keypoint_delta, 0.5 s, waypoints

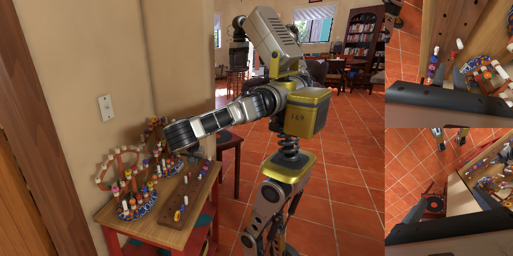R 240 127 1142, 0 100 0, -72 0 -69, 110. L -33 562 900, -5 93 35, -96 -14 24, 20. Base. Camera 1456, -2 38 92, 100 6 0

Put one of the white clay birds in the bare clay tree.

R500500500 L539539501510499508507500499 B500500500
